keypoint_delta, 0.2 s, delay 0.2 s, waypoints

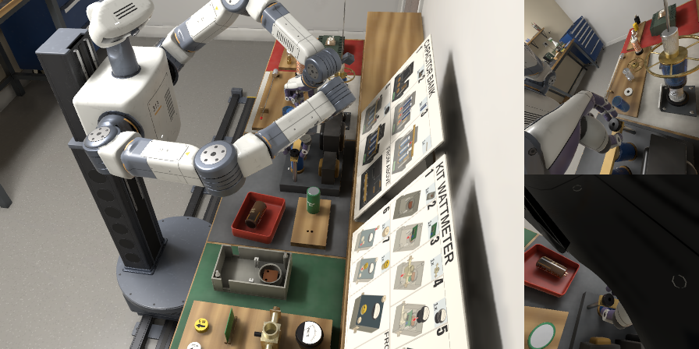R 32 840 953, 0 100 0, -88 0 47, 31, tips 15 24 124, 23 70 125, 7 70 125, -10 41 66, -22 40 59. L 71 840 1151, 0 100 0, 53 0 -85, 31, tips 15 -24 125, 24 -69 126, 6 -70 126, -10 -40 66, -21 -39 59. Base. Camera 986, -5 69 72, 100 7 0

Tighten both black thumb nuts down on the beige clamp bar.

R501500500492501504508501496t500505500i500496500m500495500r500500500l500500499 L500501501494499509506499489t500494500i500506500m500506500r500500500l499500500 B500500500
